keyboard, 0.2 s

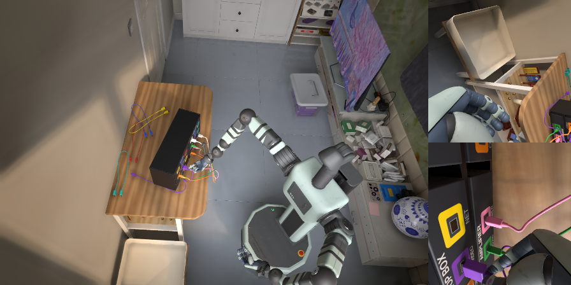R -66 1550 824, -90 -3 -43, -2 100 -2, 0, tips 11 31 104, 14 44 106, 5 37 56, -8 34 51. L 219 1471 335, -49 -8 87, 47 -87 18, 24, tips 12 -21 104, 18 -58 106, 3 -57 105, -10 -58 102. Base. Camera 1658, 5 83 55, 100 -5 0

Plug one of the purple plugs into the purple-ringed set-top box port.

R> a3 r2 w2 middle 0 0 -1 ring 0 0 -1 L> x1
